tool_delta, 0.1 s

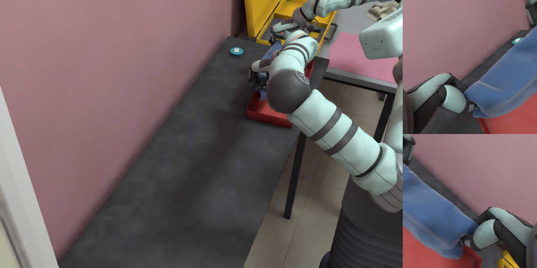R 248 869 1352, -8 99 -12, -94 -4 35, 1, tips 13 27 105, 18 40 105, 3 40 105. L 178 869 1171, 2 99 13, 93 3 -36, 0, tips 12 -30 105, 19 -44 106, 4 -39 104. Base. Camera 978, 1 67 74, 100 -1 0

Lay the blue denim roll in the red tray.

R466498507500500499499t504535482i497478487m502490494 L529503514501501499500t505466481i496526486m501509495 B500500500
